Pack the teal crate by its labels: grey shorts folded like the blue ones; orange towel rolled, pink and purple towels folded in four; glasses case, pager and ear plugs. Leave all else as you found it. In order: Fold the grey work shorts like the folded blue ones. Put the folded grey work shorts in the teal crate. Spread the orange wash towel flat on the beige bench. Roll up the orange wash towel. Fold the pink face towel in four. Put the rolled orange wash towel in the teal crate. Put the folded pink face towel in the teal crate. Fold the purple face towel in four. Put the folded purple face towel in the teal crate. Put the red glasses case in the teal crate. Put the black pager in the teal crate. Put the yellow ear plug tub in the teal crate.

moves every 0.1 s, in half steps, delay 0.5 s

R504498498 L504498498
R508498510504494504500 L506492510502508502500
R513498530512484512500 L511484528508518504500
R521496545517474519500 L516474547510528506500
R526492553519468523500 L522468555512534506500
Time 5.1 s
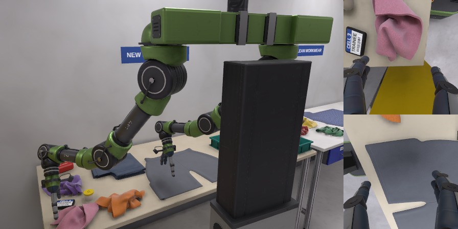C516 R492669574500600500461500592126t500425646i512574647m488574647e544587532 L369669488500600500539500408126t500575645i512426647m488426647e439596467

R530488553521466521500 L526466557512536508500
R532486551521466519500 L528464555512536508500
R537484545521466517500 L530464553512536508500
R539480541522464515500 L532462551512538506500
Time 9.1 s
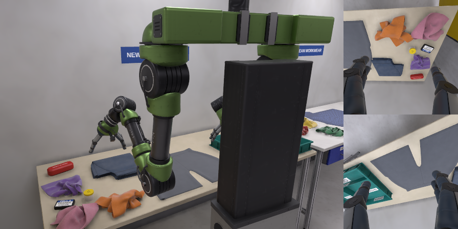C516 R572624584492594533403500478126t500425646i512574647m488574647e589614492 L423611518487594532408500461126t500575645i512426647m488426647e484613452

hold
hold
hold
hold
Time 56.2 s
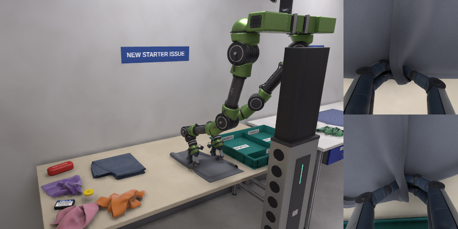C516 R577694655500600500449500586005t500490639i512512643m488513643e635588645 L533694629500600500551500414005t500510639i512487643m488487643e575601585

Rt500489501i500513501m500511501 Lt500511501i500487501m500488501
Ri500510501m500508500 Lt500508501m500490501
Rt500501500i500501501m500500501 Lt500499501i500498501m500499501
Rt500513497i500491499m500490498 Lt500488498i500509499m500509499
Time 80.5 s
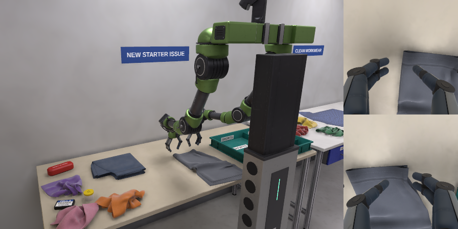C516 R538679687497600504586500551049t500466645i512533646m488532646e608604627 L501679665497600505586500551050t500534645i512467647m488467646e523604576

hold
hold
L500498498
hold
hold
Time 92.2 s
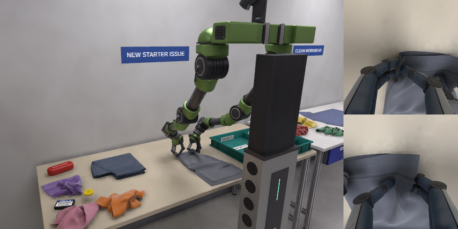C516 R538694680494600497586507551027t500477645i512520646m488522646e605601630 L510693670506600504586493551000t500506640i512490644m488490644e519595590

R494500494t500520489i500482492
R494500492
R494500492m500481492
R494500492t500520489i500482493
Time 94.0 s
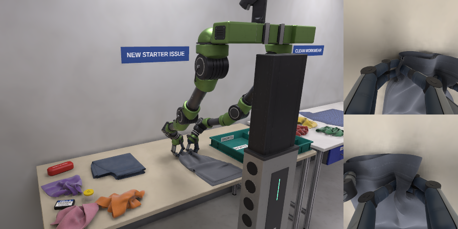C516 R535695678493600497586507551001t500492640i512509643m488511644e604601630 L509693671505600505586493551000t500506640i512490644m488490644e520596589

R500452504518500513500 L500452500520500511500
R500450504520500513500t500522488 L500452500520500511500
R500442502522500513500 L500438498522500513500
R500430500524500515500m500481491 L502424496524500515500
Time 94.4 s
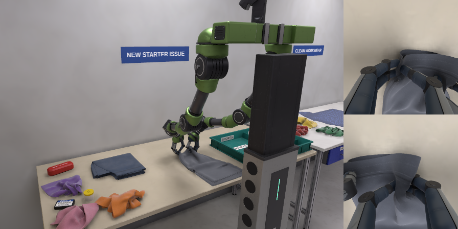C516 R535689679488599505585508551001t500492640i512509643m488511644e609605624 L509687671501599512586493550000t500506640i512490644m488490644e523602581

R500420500525500517500t500522487i500481491m500480491 L504414494527500517500
R500416500527500517500 L504410494527500517500
R500414500529500517500 L504408494527500517500
R500416502529500517500 L502408496527500517500
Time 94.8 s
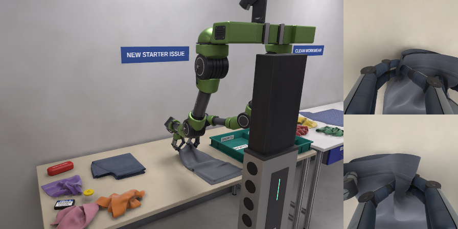C516 R534682680481597515585508552001t500492641i512509643m488511644e614609617 L509680671495597523587493550000t500506640i512490644m488490644e527607572

R500416502527500517500 L502408496527500517500
R500416502527500517500 L502408496530500515500
R500416500527500517500 L502408496530500515500
R500414500527500517500 L502408496527500517500
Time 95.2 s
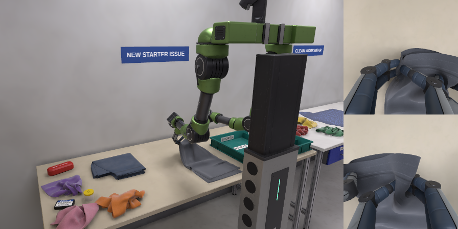C516 R534667680472591531584508554001t500492641i512509644m488511644e622613608 L509664671485591538587494548000t500506640i512490644m488490644e532612560

R500414500524500515500 L502408496524500515500
R498412502520500511500 L502406496520500511500
R498410504516500509500 L502408496516500509500
R498410504514500508500 L502408498514500508500
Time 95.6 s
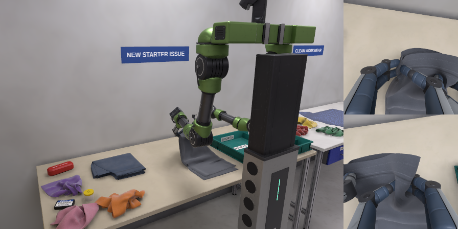C516 R534656681465583542583507555001t500492641i512509644m488511644e625614604 L509651671478584550588494548000t500506640i512490644m488490644e535613554

R498410504512500508500 L502408498514500508500
R498410502514500508500 L502406498514500508500
R498408502514500508500 L502406496514500508500
R498408502514500508500t500523487 L502406496512500506500
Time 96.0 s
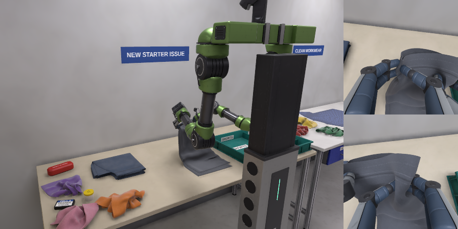C516 R533642682459574553583506556001t500492641i512509644m488511644e629615600 L509636671472575561588495547000t500506640i512490644m488490644e537614549

R498410502512500508500 L502408496512500508500
R498410504512500506500 L502408498512500506500
R498410502510500506500 L502408498512500506500
R500408502508500504500t500523486i500480490m500479490 L500408498
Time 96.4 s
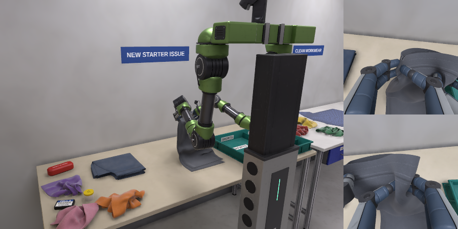C516 R532625683455568559583506556001t500492641i512509644m488511644e628615600 L509619671469568567588495546000t500506640i512490644m488490644e537614549

R500408502508500504500 L500408498508500504500
R500408500506500504500 L500408498506500504500
R500408500506500504500 L500408498506500504500
R500408500506500504500 L502408498506500504500
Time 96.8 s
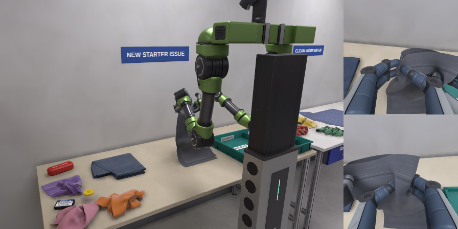C516 R532611684453562563582505557001t500492641i512509644m488511644e626614602 L509604671466562571589495546000t500506640i512490644m488490644e536614552

R500408502 L502408498
R500410500506500502500 L502408500506500502500
R500408500506500502500 L500408500506500502500
R500408500506500502500 L500410498506500504500
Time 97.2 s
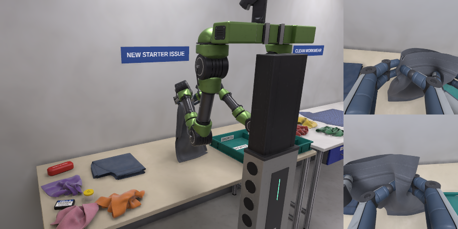C516 R532598684452559565582505557001t500492641i512509644m488511644e623614605 L509592671465559573589496546000t500506640i512490644m488490644e534613557

R500408500506500504500 L500408498
R500414500 L500414498504500504500
R500436500 L502436498504500502500
hold
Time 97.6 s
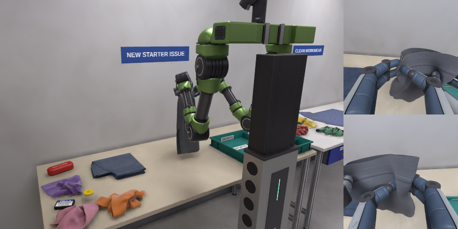C516 R531583685451556566582505557001t500492641i512509644m488511644e618612611 L509577671464556575589496546000t500506640i512490644m488490644e532610565

R502484498 L502484496
hold
R502496496502500500500
hold
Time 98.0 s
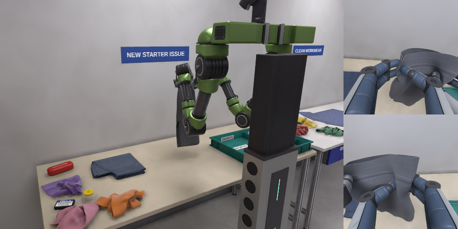C516 R531568685450553568582505557001t500492641i512509644m488511644e610608619 L509562672463553576589496546000t500506640i512490644m488490644e528605577

hold
hold
hold
hold
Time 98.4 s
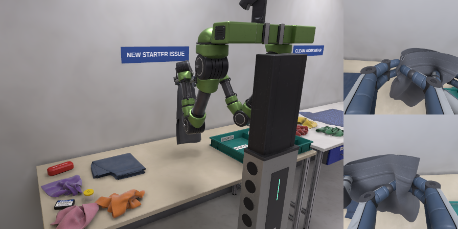C516 R531566685450553568582505557001t500492641i512509644m488511644e609607620 L509560672463553576589496546000t500506640i512490644m488490644e528604578

L502498498
hold
hold
hold
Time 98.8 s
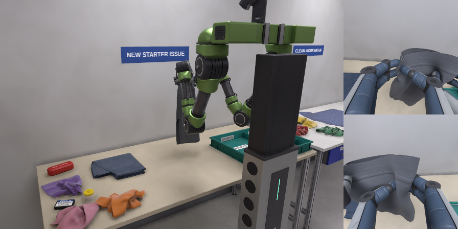C516 R531567685450553568582504557001t500492641i512509644m488511644e609607620 L509560672463553576589496546000t500506640i512490644m488490644e528604578

hold
L500498498
hold
hold
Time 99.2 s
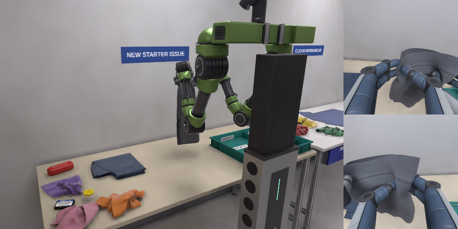C516 R531567685450553568582504557001t500492641i512509644m488511644e609607620 L509560672463553576589496546000t500506640i512490644m488490644e528604578

hold
hold
hold
hold
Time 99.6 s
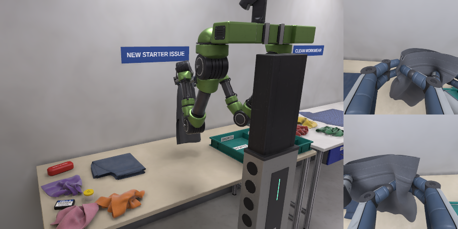C516 R531567685450553568582504557001t500492641i512509644m488511644e609607620 L509560672463553576589496546000t500506640i512490644m488490644e528604578

hold
hold
hold
hold
